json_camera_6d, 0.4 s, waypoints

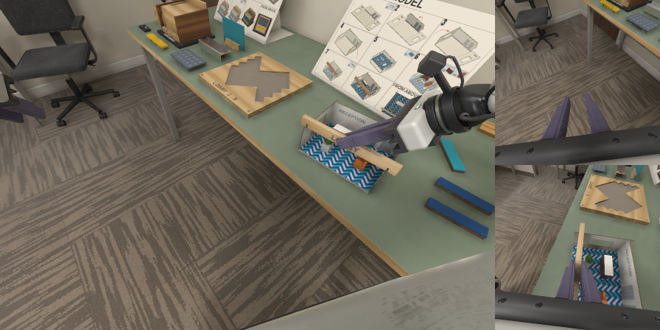R 222 -55 504, -47 14 87, 69 -55 46, 11. L -479 -110 488, -19 1 98, 95 -23 19, 32. Base. Camera 451, 0 -63 -78
{"right": {"position": [0.222, -0.055, 0.504], "rotation": [-0.545, -0.823, -0.163, 0.693, -0.551, 0.465], "gripper": 0.011}, "left": {"position": [-0.479, -0.110, 0.488], "rotation": [-0.228, -0.973, -0.034, 0.955, -0.230, 0.188], "gripper": 0.032}, "base": [0.000, 0.000, 0.000]}

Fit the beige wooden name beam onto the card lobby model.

{"right": {"position": [0.223, -0.047, 0.514], "rotation": [-0.545, -0.823, -0.163, 0.694, -0.551, 0.464], "gripper": 0.000}, "left": {"position": [-0.479, -0.110, 0.488], "rotation": [-0.228, -0.973, -0.033, 0.955, -0.230, 0.189], "gripper": 0.032}, "base": [0.000, 0.000, 0.000]}
